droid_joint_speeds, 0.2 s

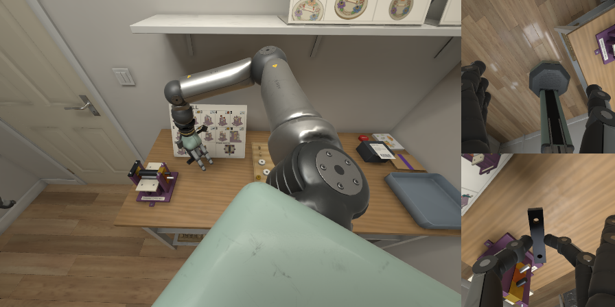R joints 107 55 -118 103 -74 6 -42, 516 -342 159, 1 0 -100, -100 4 -1, 13, tips 0 -16 144, 23 89 140, 0 15 146, -23 87 141. L joints 133 21 -130 83 -73 42 -125, 595 192 373, 0 0 -100, 0 -100 0, 126, tips 0 76 145, 23 -74 147, 0 -74 147, -23 -74 147. Torso joints 818. Base. Head -54 48. Camera 103 -65 703, 39 -54 -75, -81 -59 0

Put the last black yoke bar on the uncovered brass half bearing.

[0.34, -0.58, -0.08, 0.01, 0.00, 0.37, -0.62, 1.00, 0.000, 0.000, 0.000, 0.000, 0.000, 0.000, 0.000, 0.000, 0.000, 0.000, 0.000, 0.000, 0.00, 0.00, 0.00, -0.01, 0.00, 0.01, 0.00, 0.00, 0.000, 0.000, 0.000, 0.000, 0.000, 0.000, 0.000, 0.000, 0.000, 0.000, 0.000, 0.000, -0.002, 0.000, 0.000, 0.00, 0.00, 0.00]
